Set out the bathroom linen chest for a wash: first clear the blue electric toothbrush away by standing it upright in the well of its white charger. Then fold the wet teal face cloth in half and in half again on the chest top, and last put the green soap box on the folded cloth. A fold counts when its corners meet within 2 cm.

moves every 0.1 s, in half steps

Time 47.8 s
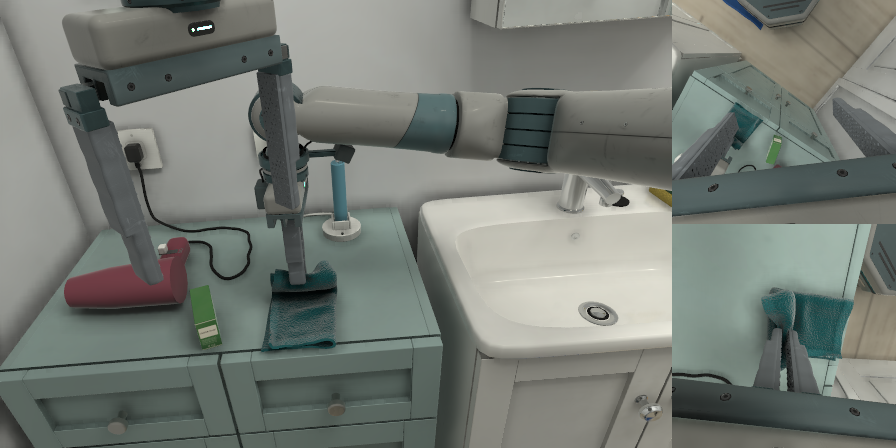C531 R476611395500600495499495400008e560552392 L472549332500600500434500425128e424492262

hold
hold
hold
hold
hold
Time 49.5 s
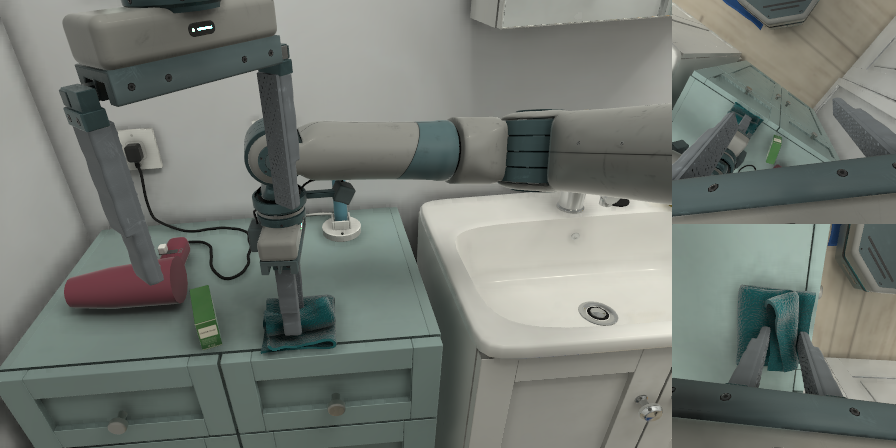C531 R475619380500600495499495400042e559558390 L472549332500600500434500425128e424492262

R501474496
R499448494500500500507
R493420493500506500500
R486404493500514500500
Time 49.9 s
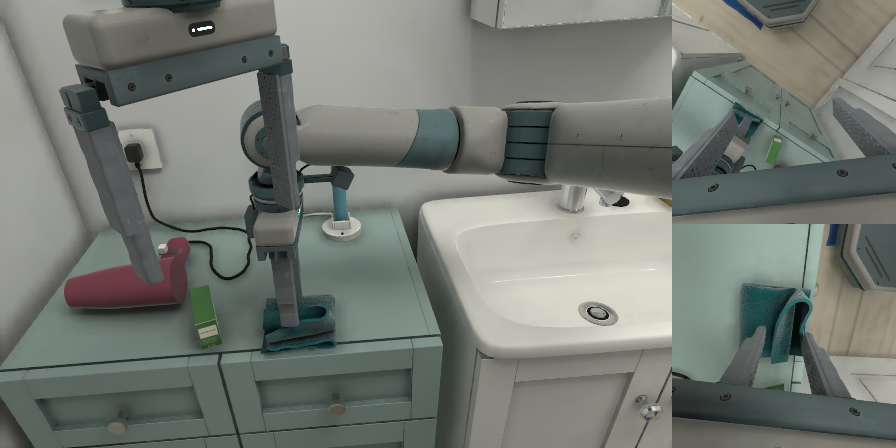C531 R474611379500600495498495400049e559556390 L472549332500600500434500425128e424492262

R473418494500528500500
R462442498501538498503
R453472502501544498500
R451488505501548498500
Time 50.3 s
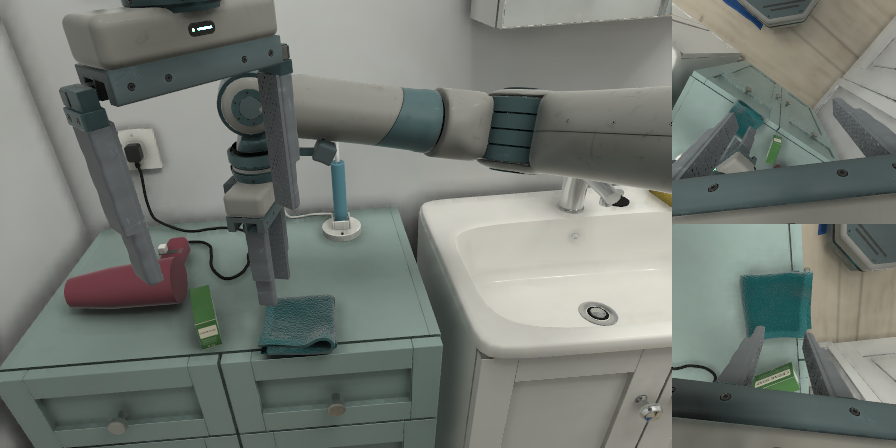C531 R469602379499600495479495402052e553551390 L472549332500600500434500425128e424492262

R451500505503548499500e451494483
R451504505503550499500
R451504505503548499500
R449504507503550499500
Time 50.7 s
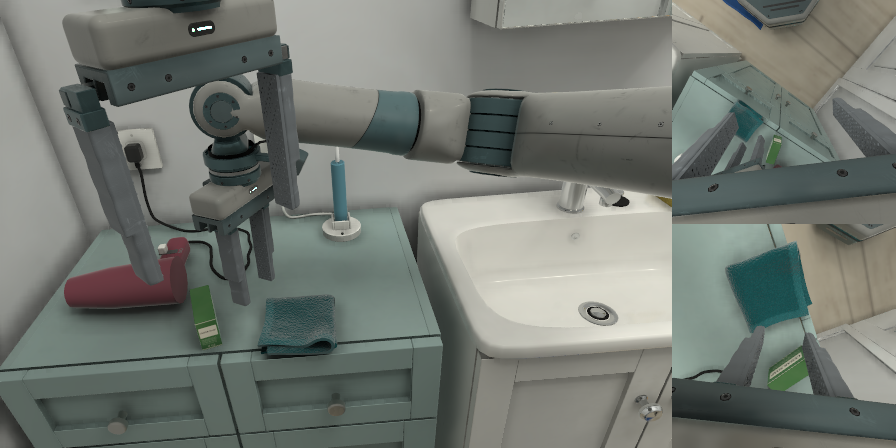C531 R461603381499600496454496411052e546551387 L472549332500600500434500425128e424492262

R449504507503548499500
R449504507503550499503
R449504507503548499500
R449504507503548499500
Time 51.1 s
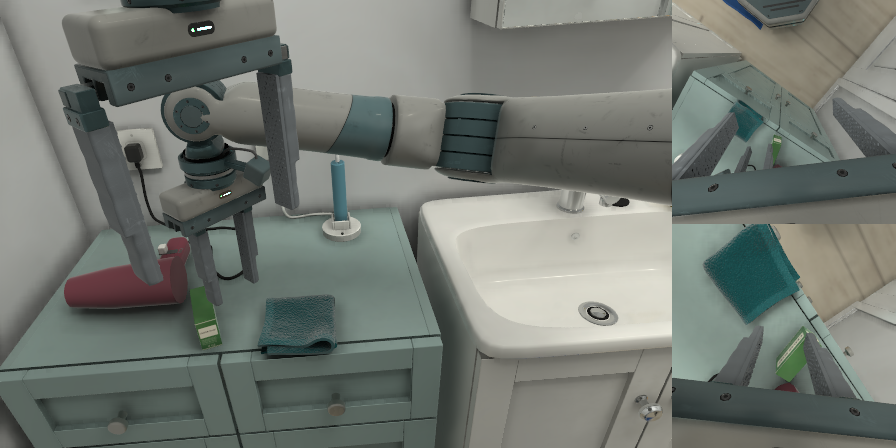C531 R453604382499600497432498427055e538551384 L472549332500600500434500425128e424492262

R451504508503548499500
R451504505503550499500
R452504506503550499500
R452504506503548499500
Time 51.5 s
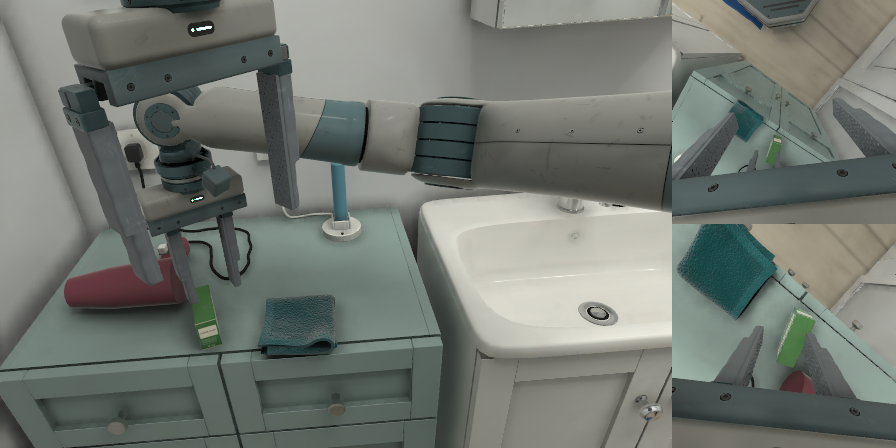C531 R445605383500600498415499447055e530550379 L472549332500600500434500425128e424492262

R458504505504542501500
R466502503503532502500
R480500501502522501500
R490498500
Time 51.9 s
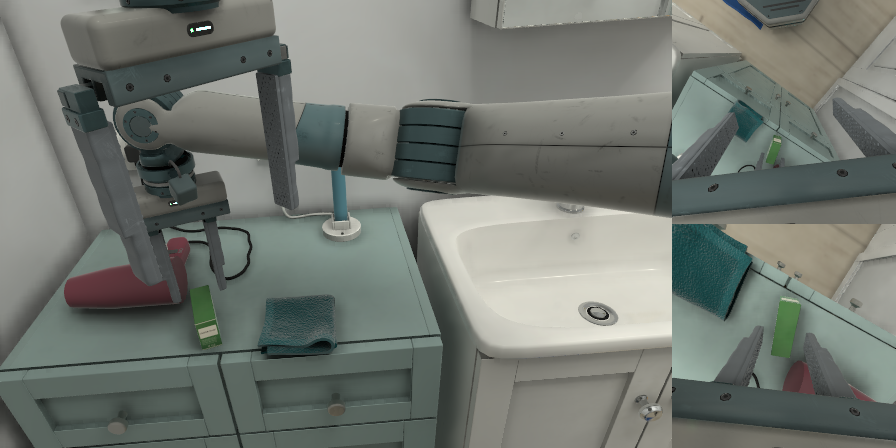C531 R440606384500600500407499463055e525549375 L472549331500600500434500425128e424492262

hold
hold
hold
hold
R518500481502508501500 L498490489
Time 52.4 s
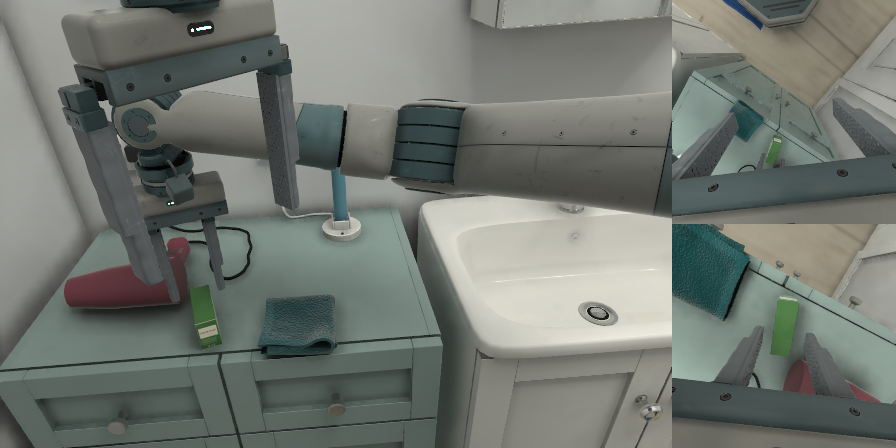C531 R439606384499600500407499464055e524549375 L472549331500600500434500425128e424492262

R538502463500516500500e530520516 L498482479
R565508440500530500500 L494468467
R586510424500538500500e571536534 L492460456
R604516419500542500500e586524544 L489454449
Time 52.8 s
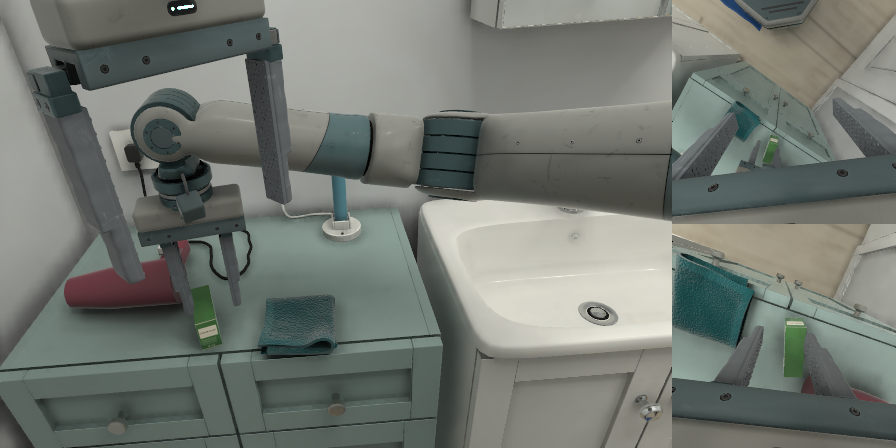C531 R449607376499600501402499478055e531554379 L470545327500600500434500425128e422490259

R619520422500540500496e593522545 L489452446
R627524427498538499500e598512545 L487450448
R627530435497536498500e597512540 L487452448
R607542447497528498500e578514527 L490458454
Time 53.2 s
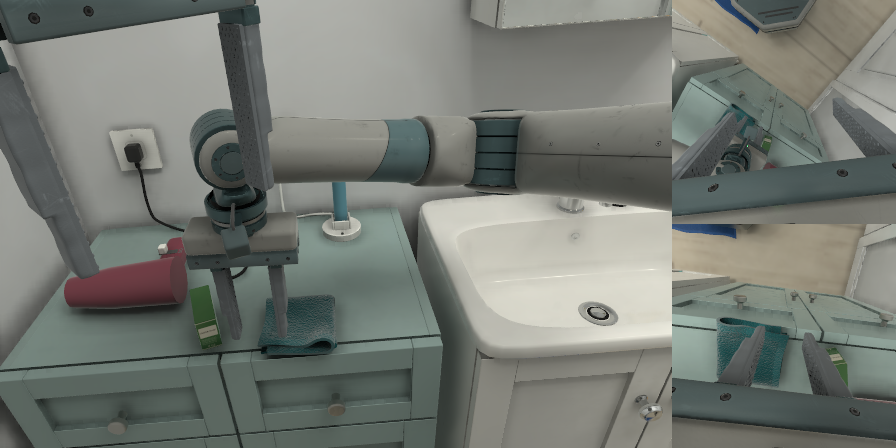C531 R467611365499600502400499499051e547556386 L468537319500600500434500425128e420486252

R577554463497520498500 L492466463
R545562477 L495478475
R521564490
R508550506
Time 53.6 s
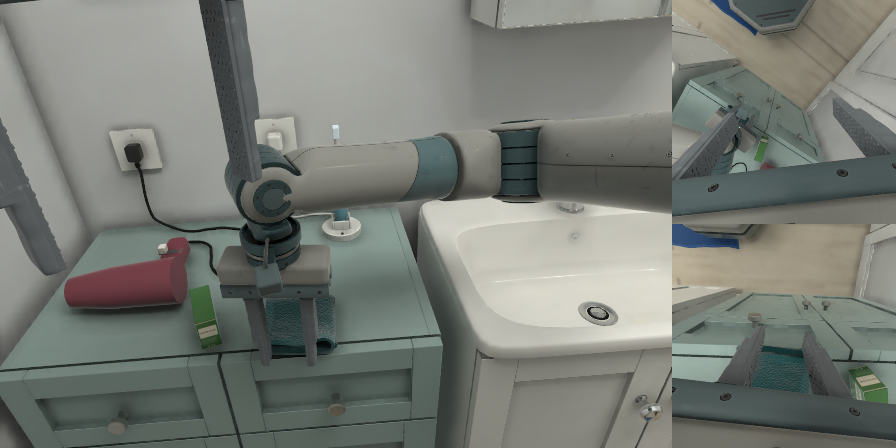C531 R475620362500600500400500505051e555560387 L467534315500600500434500425128e418484248

R504532519
R504514529
R503504534
R504500537500500500497
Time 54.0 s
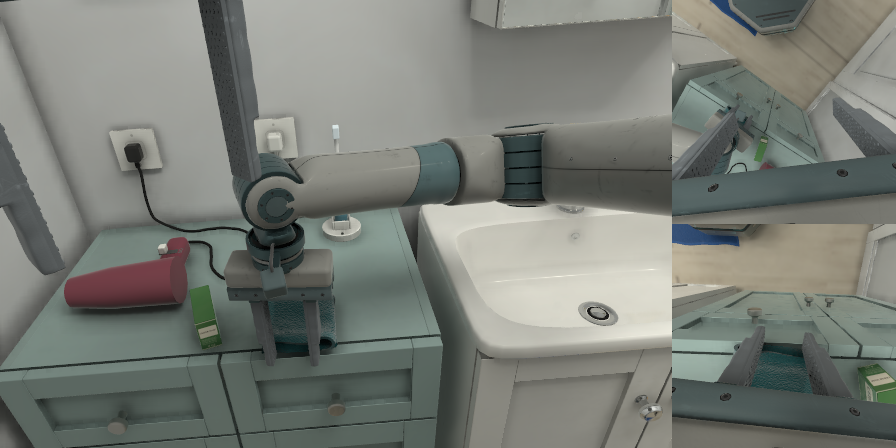C531 R475624366500600500400500505050e557562387 L467534315500600500434500425128e418484248

R503498538
R503498538
R502492536502500501513
R501470520
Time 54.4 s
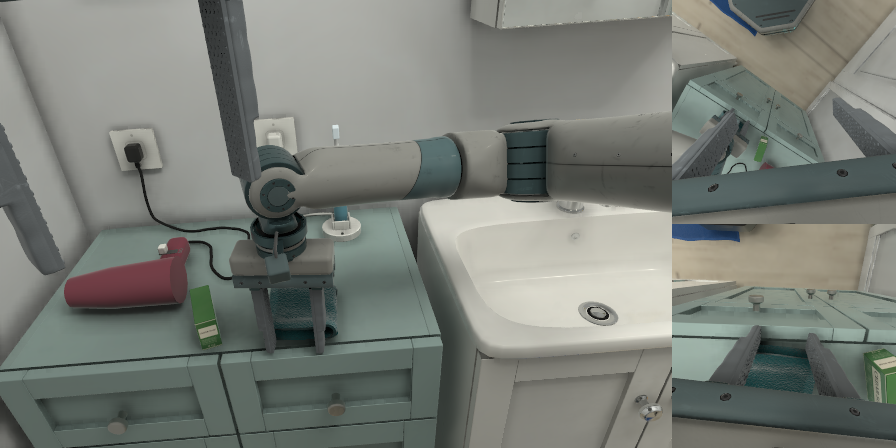C531 R475623372500600500400500505061e558561388 L467534315500600500434500425128e418484248

R501446503502500501509
R500428493
R502428494
R502446497
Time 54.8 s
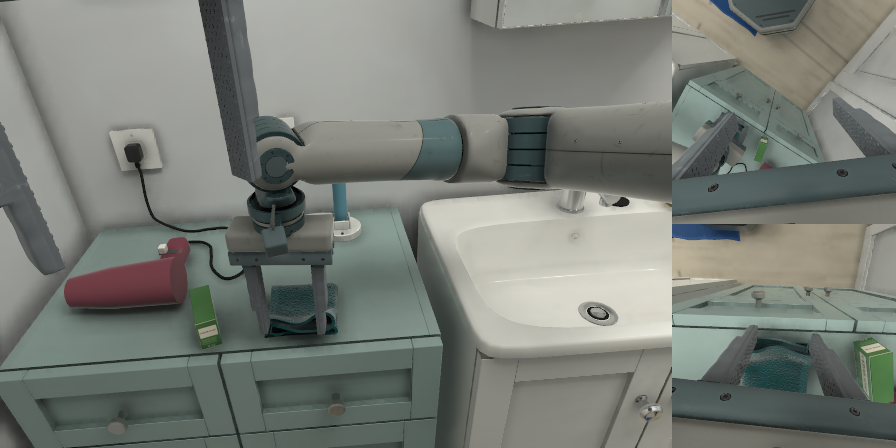C531 R475614372499600501400499505070e558557390 L467534315500600500434500425128e418484248

R501468498
hold
hold
hold
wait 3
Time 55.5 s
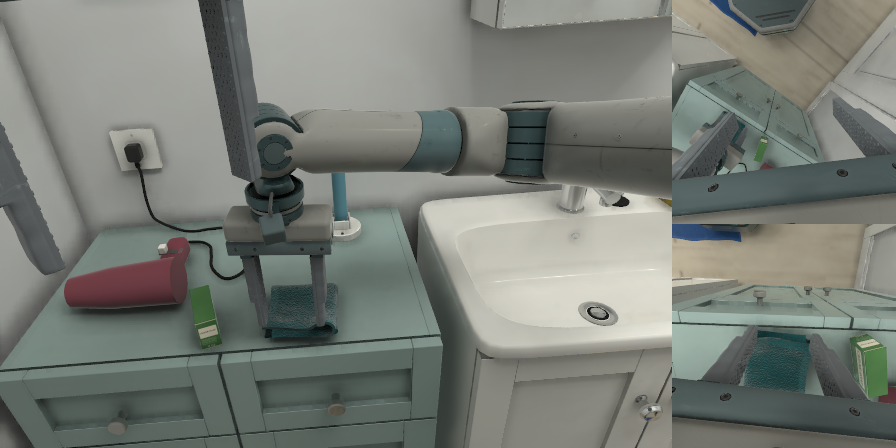C531 R475611372500600501400500505070e558555390 L467534315500600500434500425128e418484248

L501498496
L502496494
hold
hold
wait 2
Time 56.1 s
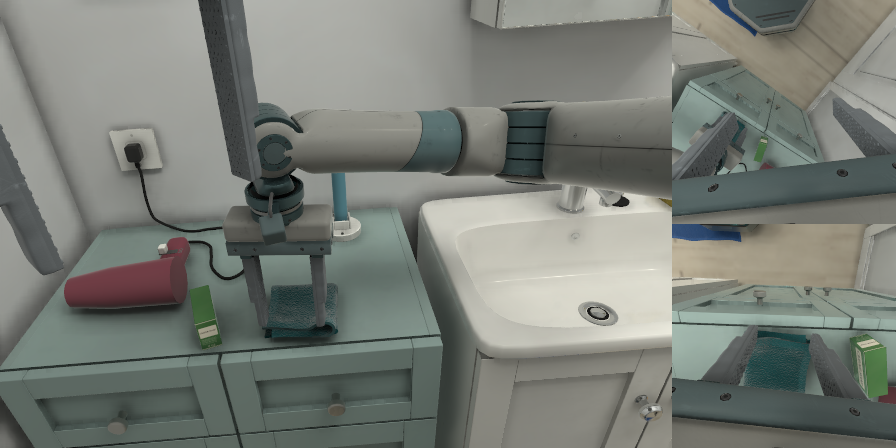C531 R475611372500600501400500505070e558555390 L468534315500600500434500425128e418484248

R493498510500502500512
R485502521500502500529
R475506536
R471514543498502499500
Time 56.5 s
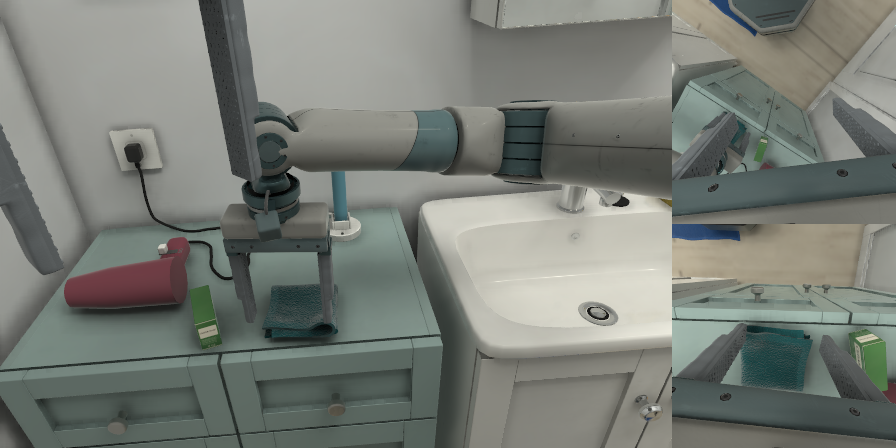C531 R474612375500600500400500506099e557555390 L468534315500600500434500425128e418484248

R476522535
R485528521e487506494
R494528508e493506495
R499524502
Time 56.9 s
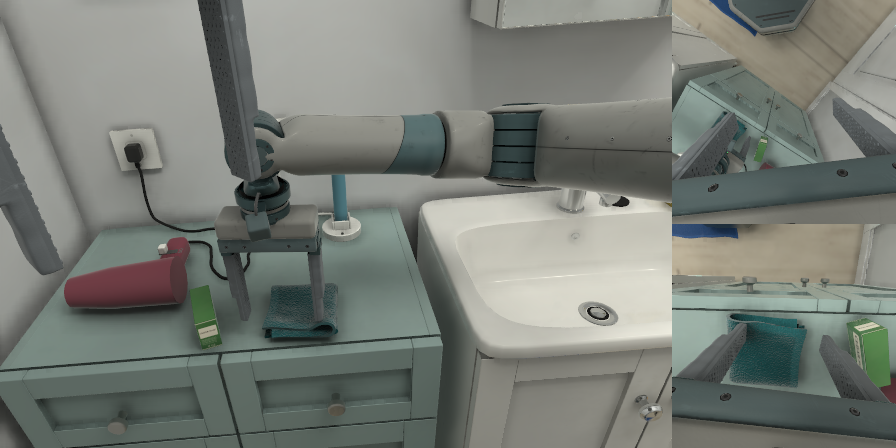C531 R471616380501600499400501507099e554556389 L467534315500600500434500425128e418484248

R506514499
R511506498
R517500497 L499500497
R517498497
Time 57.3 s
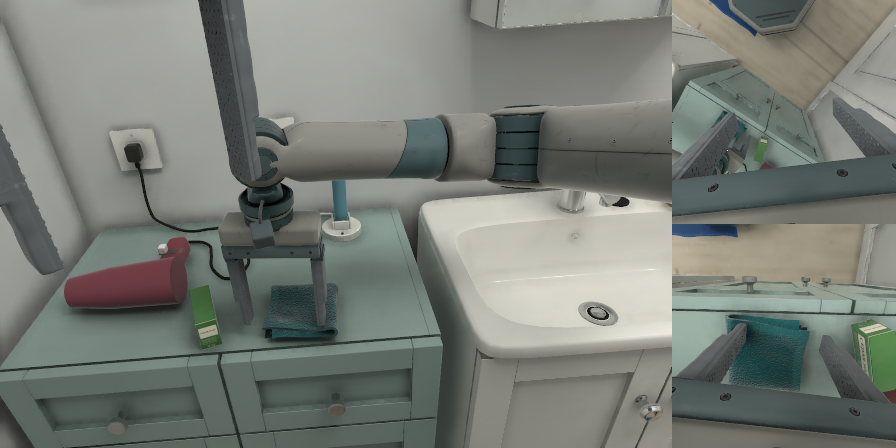C531 R472618380500600500400500507099e556556389 L467534315500600500434500425128e418483248

R519498496
R517498497
R514498497
hold
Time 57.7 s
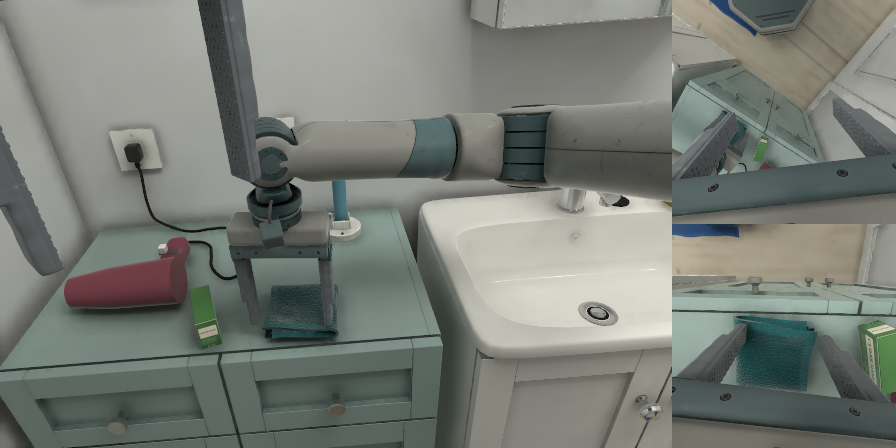C531 R474618380500600500400500507099e558557390 L467534315500600500434500425128e418484248

R504490498
R502478497
R499464497
R499456497
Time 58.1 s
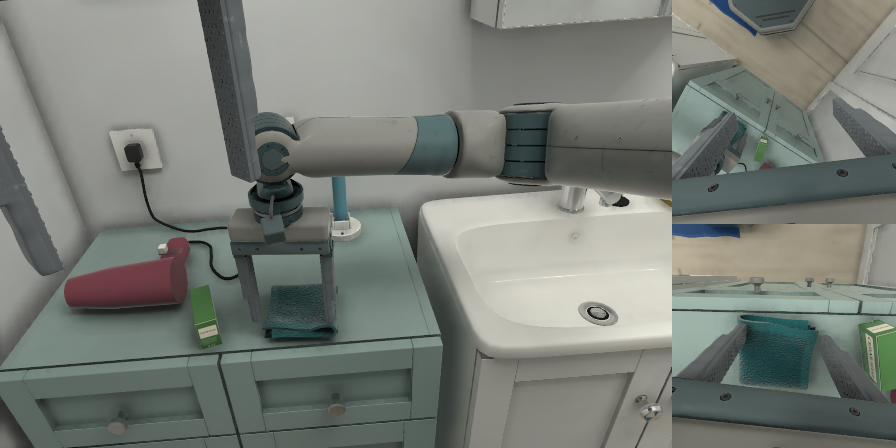C531 R475616380500600500400500507099e558556390 L467534315500600500434500425128e418484248

R499464497
hold
hold
hold
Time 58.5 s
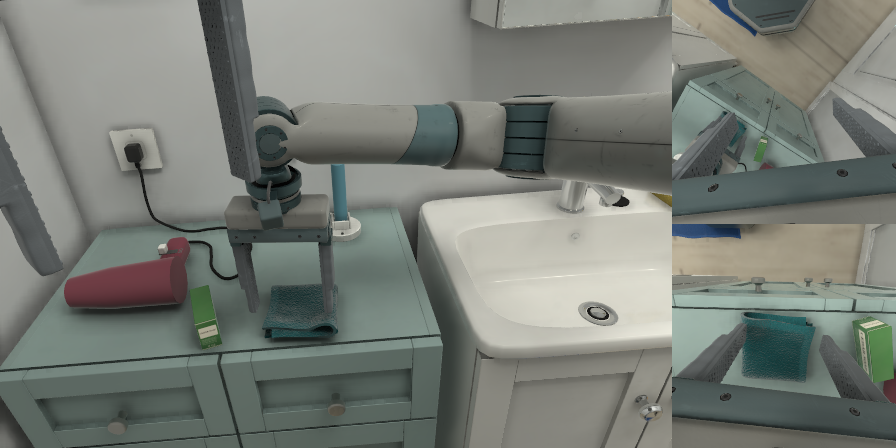C531 R474611380500600500400500507099e558554391 L467534315500600500434500425128e418484248

hold
R486486500500492500492
R467476502502486501478
R441466505503476499500
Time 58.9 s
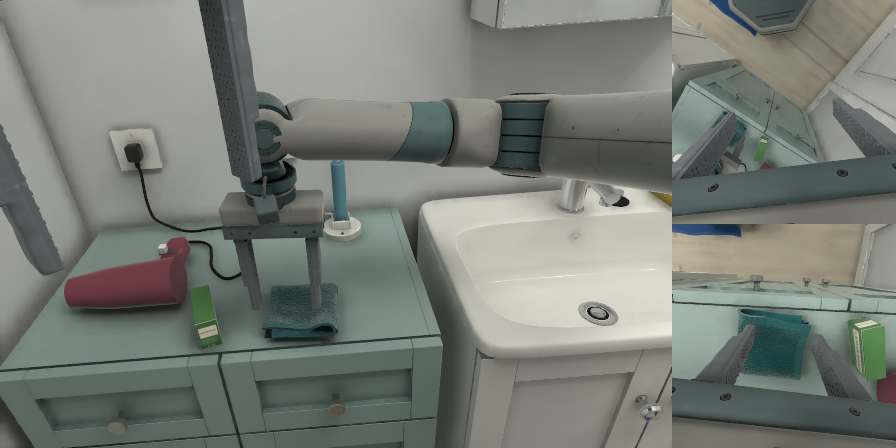C531 R472610380500600500400500502077e556553390 L468534315500600500434500425128e418484248

R419464508503468499492
R403470511501462498500
R393482511500460500491
R387492512502460501500
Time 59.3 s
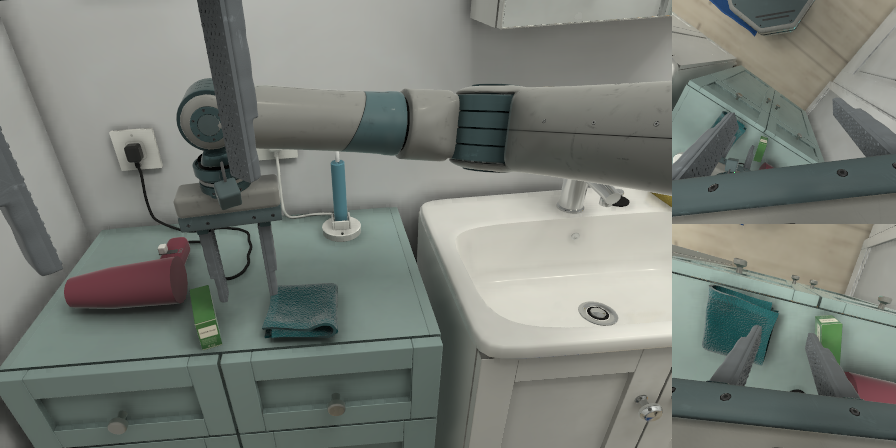C531 R457606382501600499401501483060e543549387 L467534315500600500434500425128e418484248

R387498512502462501496
R400500511503466502500
R421498509502472501500
R451498505
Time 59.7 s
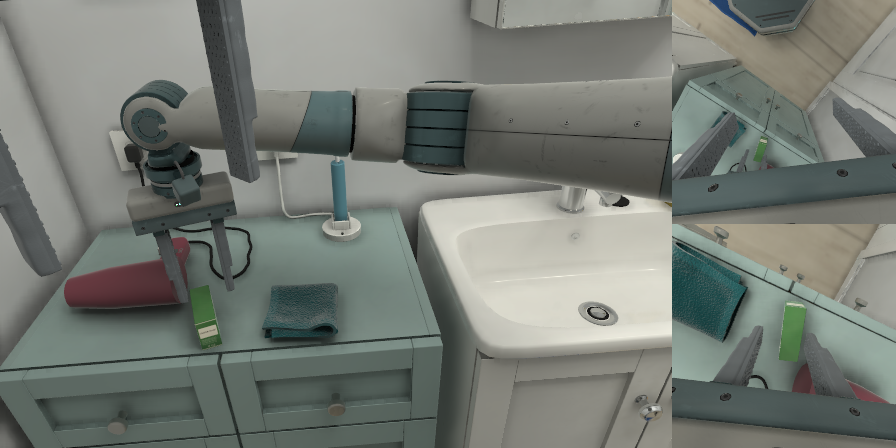C531 R442606384501600500406501466056e528545379 L467534315500600500434500425128e418484248

hold
R492498502
hold
R500498500502500501500
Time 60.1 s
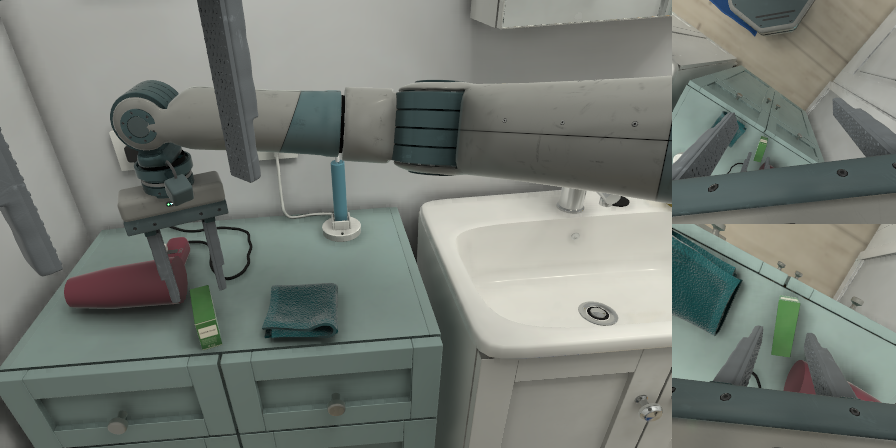C531 R440606384500600500407500464056e524544377 L467534315500600500434500425128e418484248

R501498498
R502502497502500501497
R503520492500500500496e498506496
R505542486500500500497
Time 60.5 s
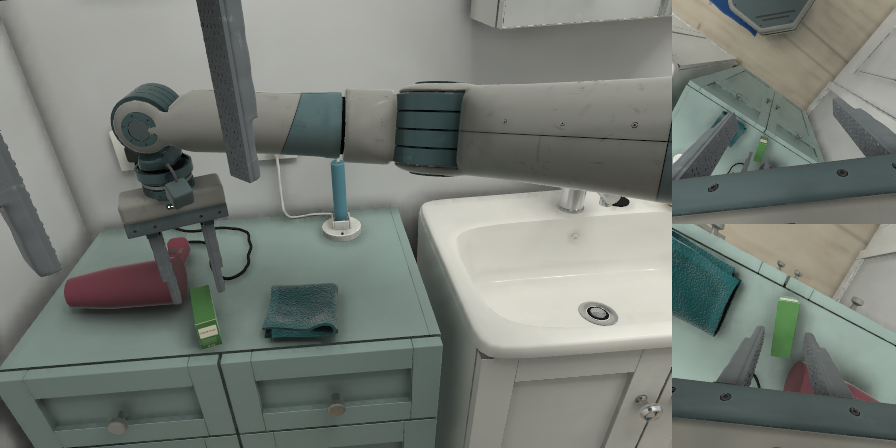C531 R440608384500600500407500464050e525544377 L467534315500600500434500425128e418484248

R503562488
R504566491
R503550495
R502528497
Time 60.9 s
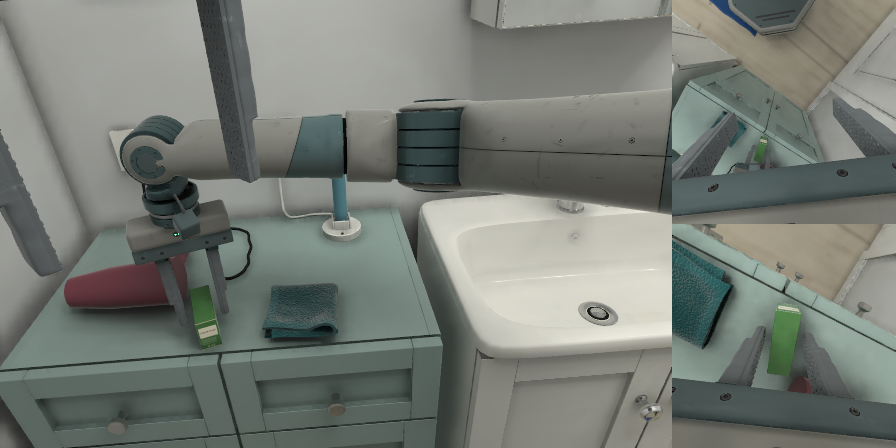C531 R440617383500600500407501464050e525549376 L467534315500600500434500425128e418484248

hold
R502502497500500500497
hold
R501498498500500500497
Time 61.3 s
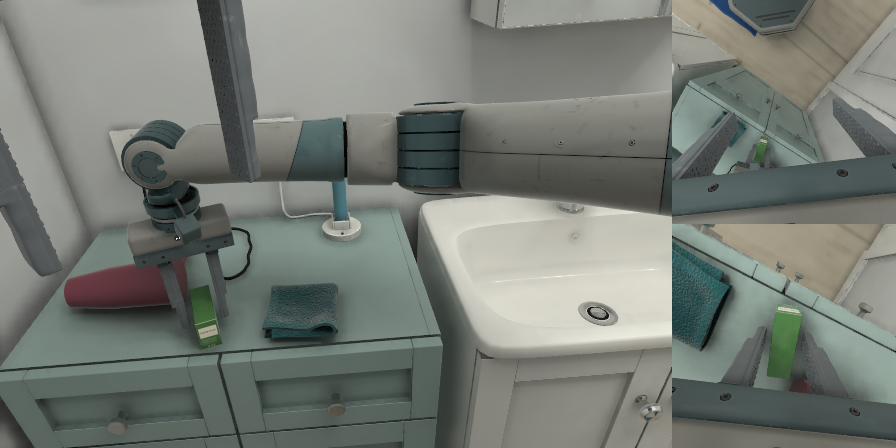C531 R440618383500600500407501464044e525550376 L467534315500600500434500425128e418484248

R501498498
R501498498500500500497
hold
R501498498500500500497
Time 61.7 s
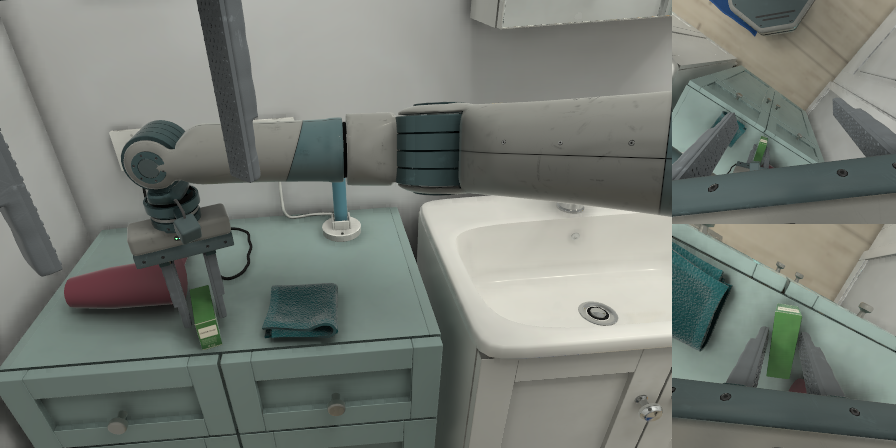C531 R440618383500600500407501464038e525550376 L467534315500600500434500425128e418484248

hold
R501498498502500501497
hold
R504498498500500500497
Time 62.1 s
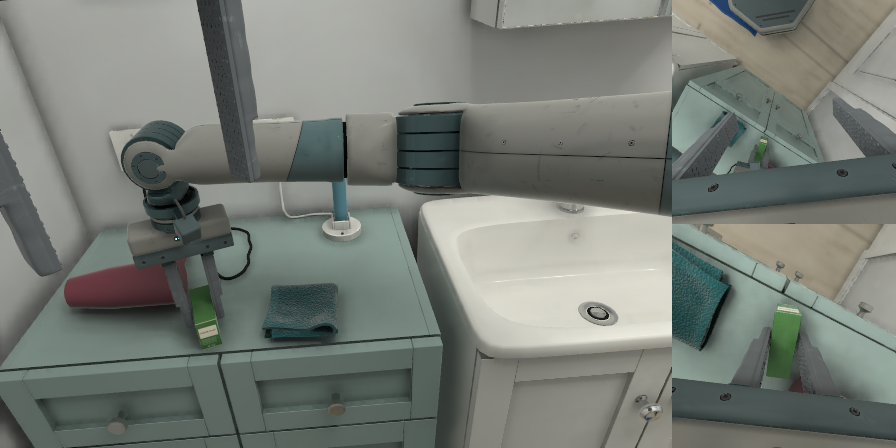C531 R440618383500600501407500464032e525550376 L467534315500600500434500425128e418484248

hold
R502498497500500500497
R501496498
R501496498500500500497
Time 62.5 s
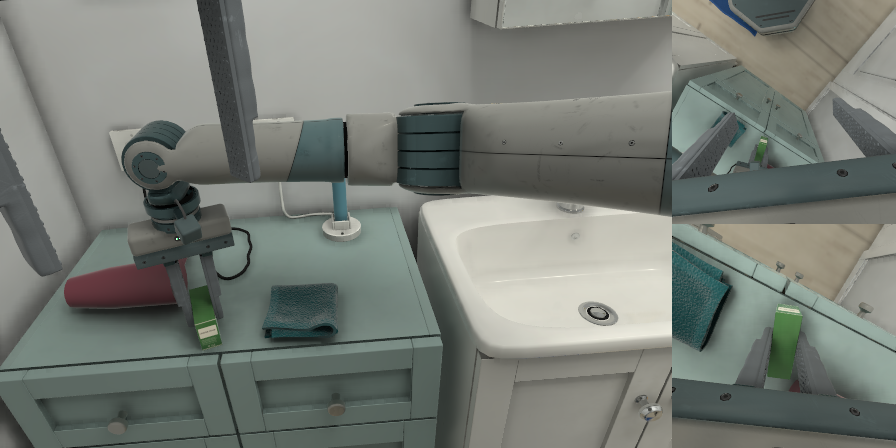C531 R440618383500600501407500464030e525550376 L467534315500600500434500425128e418484248

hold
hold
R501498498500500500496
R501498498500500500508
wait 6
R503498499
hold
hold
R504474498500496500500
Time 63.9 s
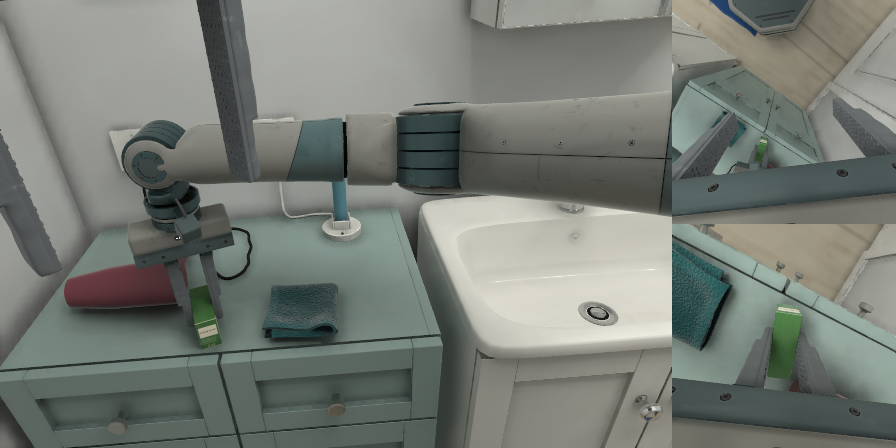C531 R440618383500600500407500464030e525550376 L467534315500600500434500425128e418484248

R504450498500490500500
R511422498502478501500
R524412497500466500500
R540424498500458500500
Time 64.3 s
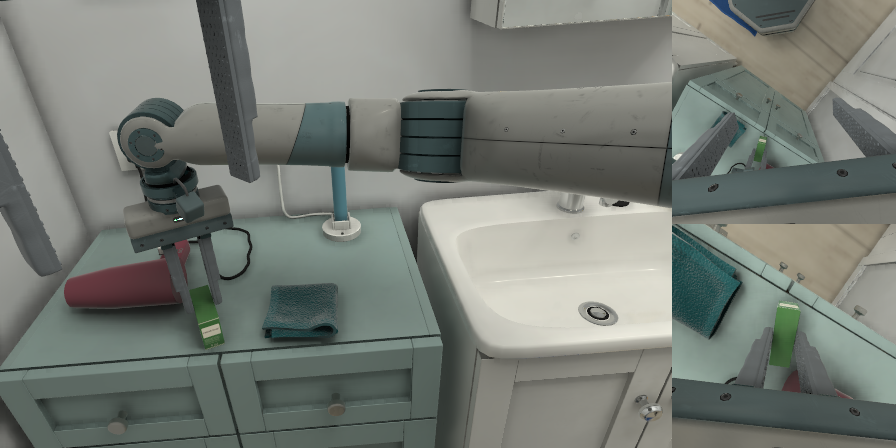C531 R441609383500600501411500455031e526546378 L467534315500600500434500425128e418484248

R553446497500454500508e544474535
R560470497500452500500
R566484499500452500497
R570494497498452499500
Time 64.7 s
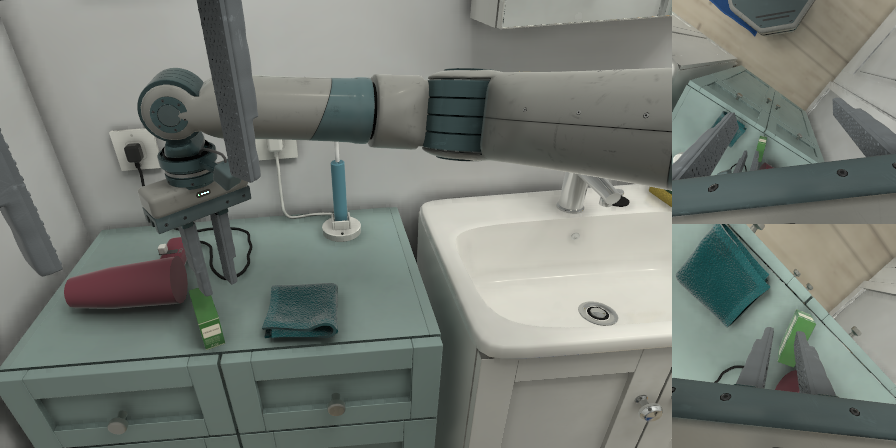C531 R449602383499600501425500434025e535543384 L467534315500600500434500425128e418484248

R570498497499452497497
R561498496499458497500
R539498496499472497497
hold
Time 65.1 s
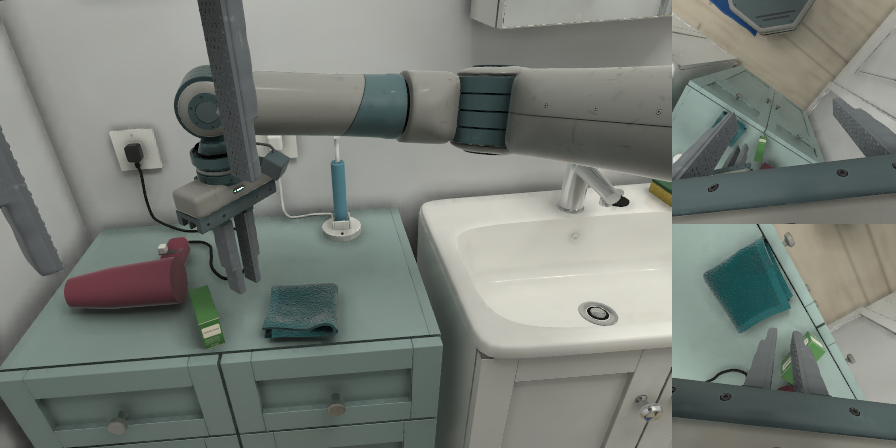C531 R459602383500600501442500419019e544543388 L467534315500600500434500425128e418484248

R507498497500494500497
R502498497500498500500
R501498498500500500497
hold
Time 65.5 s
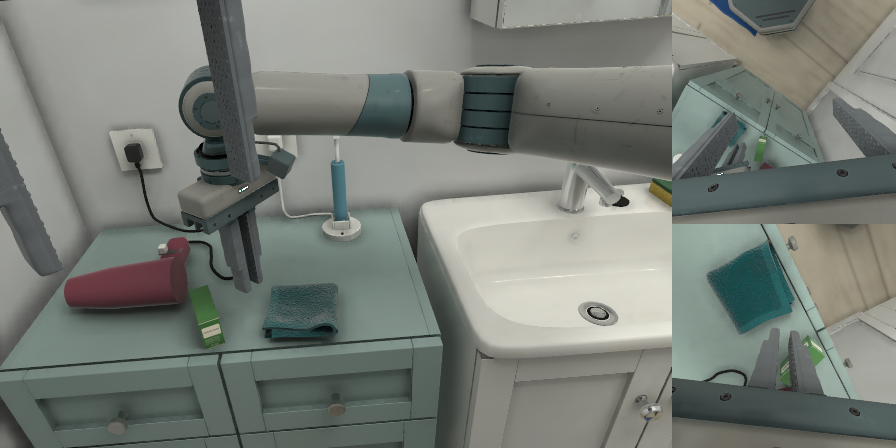C531 R460602383500600500444500417013e544543389 L467534315500600500434500425128e418484248

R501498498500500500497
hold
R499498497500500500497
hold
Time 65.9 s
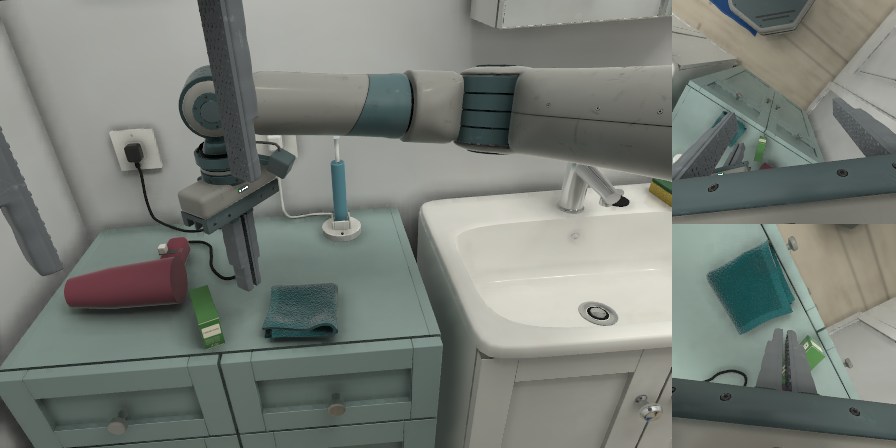C531 R460602383500600500444500417005e544543388 L467534315500600500434500425128e418484248

R501498498500500500504
R494498498500506500500
R484500499500514500514
R468502500500526500500
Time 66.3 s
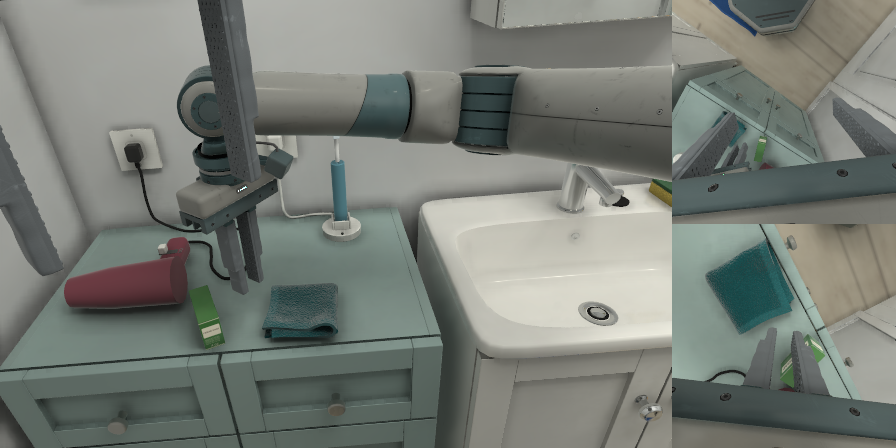C531 R459602383500600500442500419022e543543388 L467534315500600500434500425128e418484248

R456506501502536501514
R446508501502542501500
R441508501502546501513
R440508503502548501500
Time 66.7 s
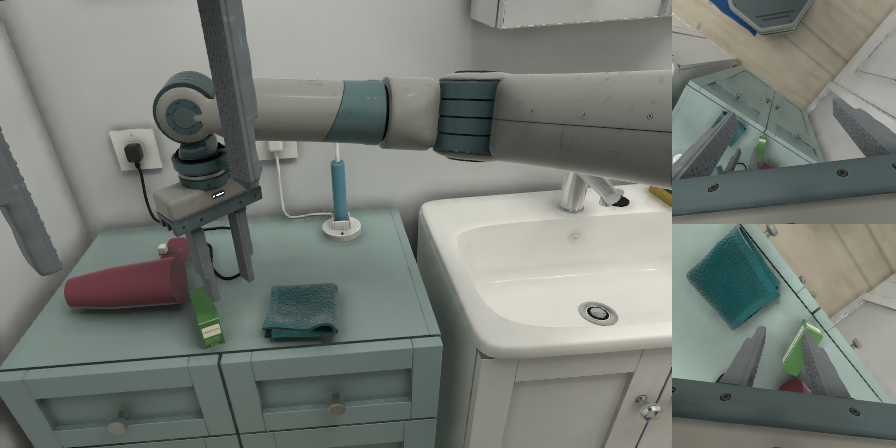C531 R451604383500600500426500432049e536544384 L467534315500600500434500425128e418484248

R440508503502548501507
R447506503500542500500
R456506501500534500500
R471502500502524501500
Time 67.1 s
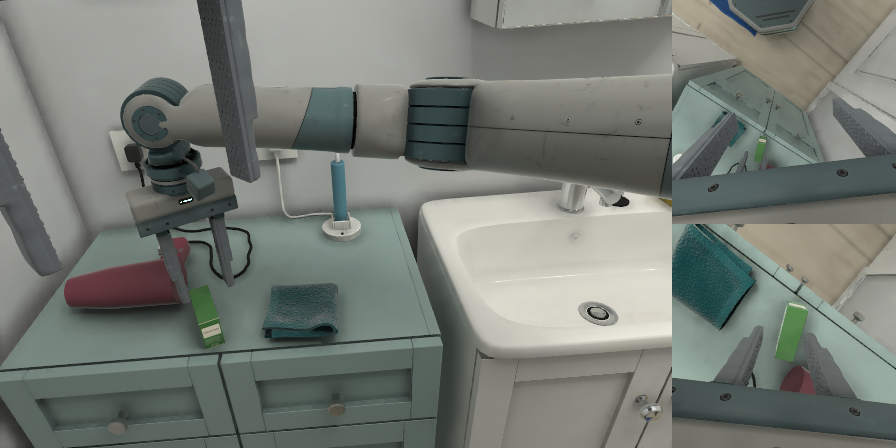C531 R442605384501600500413501451056e527544379 L467534315500600500434500425128e418484248

hold
hold
hold
hold
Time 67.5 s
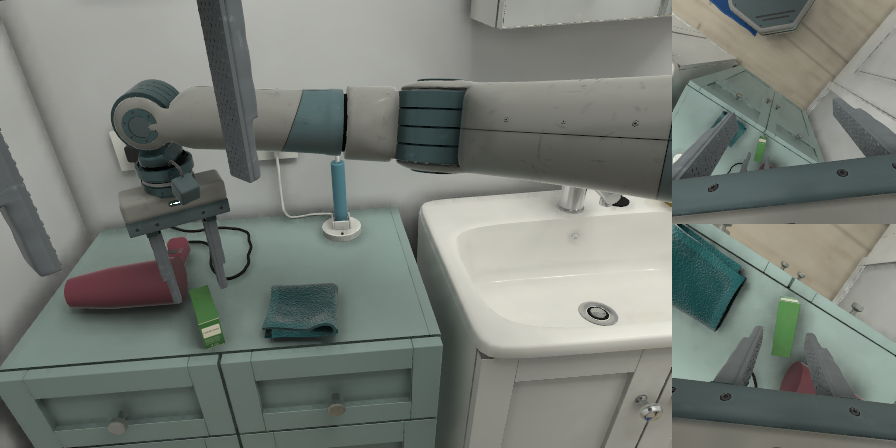C531 R440606384500600501410501457056e525544377 L467534315500600500434500425128e418484248

hold
R502524494500500500497
R502548489
R504568491
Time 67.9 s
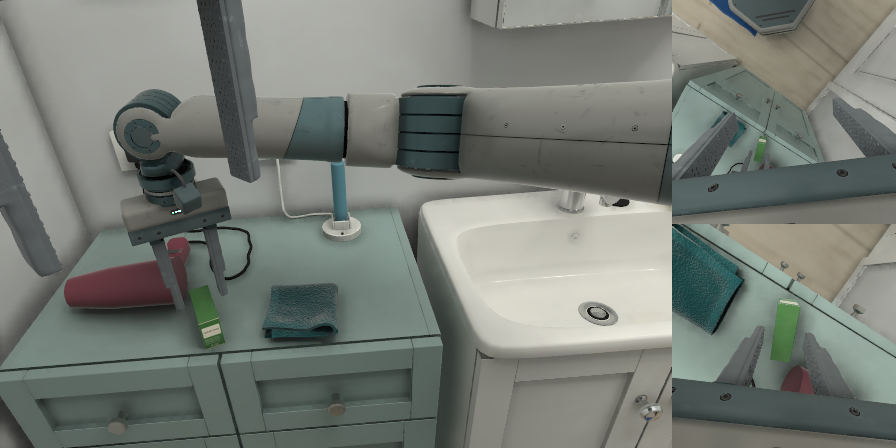C531 R440610383500600501410501457053e525545377 L467534315500600500434500425128e418484248

R503568492500500500497e496532488
R503550495
R502528497
hold
